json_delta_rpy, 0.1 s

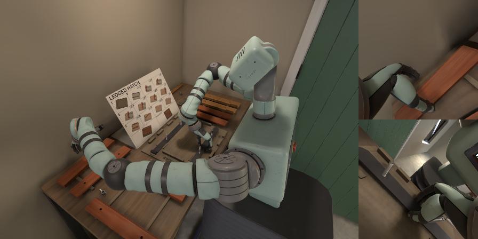R 306 -95 26, 0 0 -100, -100 0 0, 25, tips 13 21 104, 18 58 105, 4 59 105. L 734 273 65, -12 -1 -99, -99 -9 12, 70, tips 12 2 104, 18 -81 105, 3 -80 105. Base. Camera 57 564 713, 41 -68 -60, -85 -52 1

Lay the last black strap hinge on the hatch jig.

{"right": {"grip": 0.27, "thumb": {"thumb_x": 0.0, "thumb_y": -7.1, "thumb_z": 1.0}, "index": {"index_x": 0.1, "index_y": 5.0, "index_z": 1.0}, "middle": {"middle_x": 0.0, "middle_y": 3.0, "middle_z": 1.0}}, "left": {"position": {"x": -0.3, "y": 0.0, "z": 0.3}}}
